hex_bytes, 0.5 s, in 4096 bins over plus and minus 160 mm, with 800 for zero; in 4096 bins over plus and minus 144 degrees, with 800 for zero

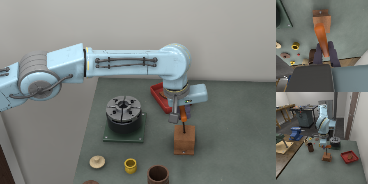R 73 915 897, 11 99 1, 99 -11 7, 15. Camera 1058, -3 68 74, 100 5 0

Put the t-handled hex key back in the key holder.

80182F89A7FB800805FEC
